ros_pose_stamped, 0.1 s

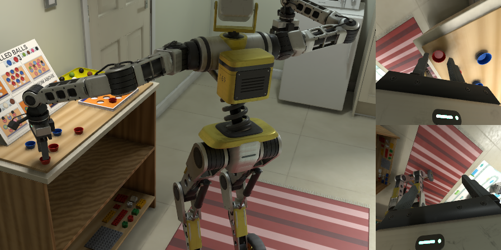R 279 -395 245, 0 0 -100, 0 -100 0, 110. L 12 709 57, 0 0 -100, 99 13 0, 47. Base. Camera -1310 759 851, 80 -35 -48, -38 -92 4
right_pose: {position: {x: 0.2787, y: -0.3947, z: 0.2445}, orientation: {x: -1.000, y: 0.000, z: 0.000, w: 0.000}}
right_gripper: {position: 0.1100}
left_pose: {position: {x: 0.0117, y: 0.7085, z: 0.0569}, orientation: {x: 0.658, y: 0.753, z: 0.000, w: 0.001}}
left_gripper: {position: 0.0466}
base: {forward: 0.0000, left: 0.0000, turn_left: 0.000}

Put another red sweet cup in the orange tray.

left_pose: {position: {x: 0.0123, y: 0.7076, z: 0.0454}, orientation: {x: 0.658, y: 0.753, z: 0.000, w: 0.000}}
